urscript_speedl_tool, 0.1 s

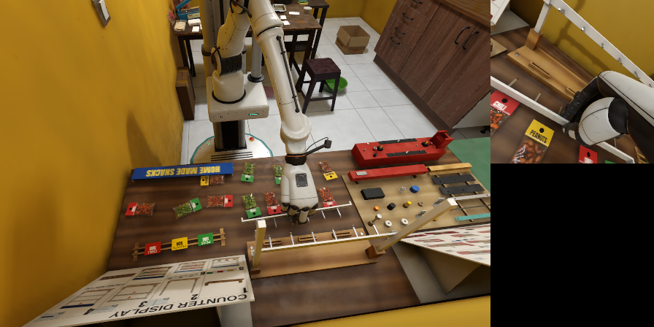R 191 707 332, 1 100 -8, 11 -8 -99, 0, tips 21 56 177, 35 76 179, 8 78 178, -14 58 83, -30 58 75. Base. Camera 743, 1 79 61, 100 -1 0

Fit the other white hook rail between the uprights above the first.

speedl(in_tool([-0.003, -0.001, -0.029, 0.00, 0.00, 0.00]), a=5)
rq_move(255)
set_thumb([0.000, 0.000, 0.000])
set_index([0.000, 0.000, 0.000])
set_middle([0.000, 0.000, 0.000])
set_ring([0.000, 0.000, 0.000])
set_little([0.000, 0.000, 0.000])
set_base([0.000, 0.000, 0.00])
